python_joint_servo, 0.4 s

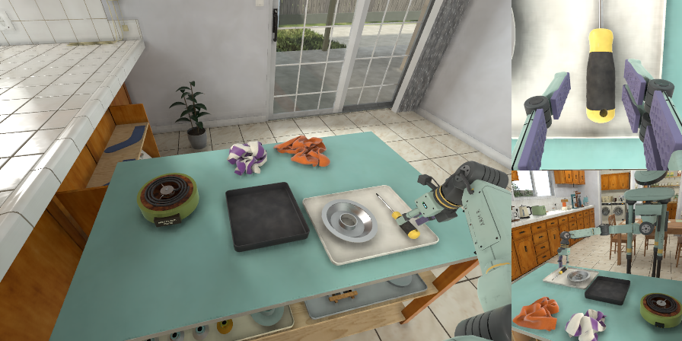R joints 103 84 -84 57 -87 77 -37, 481 -655 58, 31 -5 -95, -18 -98 0, 51. Torso joints 608. Base. Head -22 40. Camera 235 -32 642, 71 -29 -64, -37 -93 0
arm.servo_j([1.793, 1.468, -1.475, 0.994, -1.521, 1.340, -0.648])
arm.gripper.move(0.051)
torso.move(0.608)
base.move(0.000, 0.000, 0.000)
head.move(-0.383, 0.698)

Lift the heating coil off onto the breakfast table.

arm.servo_j([1.860, 1.581, -1.469, 1.303, -1.552, 1.365, -0.236])
arm.gripper.move(0.046)
